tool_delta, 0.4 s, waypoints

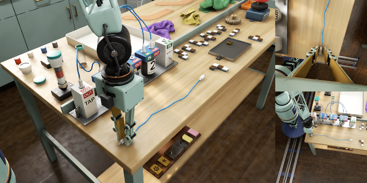R -71 618 559, 0 100 0, 75 0 -66, 23. Camera 641, -3 61 79, 100 5 0

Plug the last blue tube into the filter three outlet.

R500500501500500500490
